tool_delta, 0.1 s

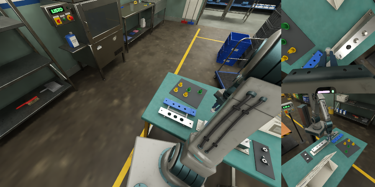R 468 546 322, -1 100 1, 29 1 -96, 11. Base. Camera 689, 0 78 63, 100 0 0

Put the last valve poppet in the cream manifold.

R492558501499500502496 B500500500
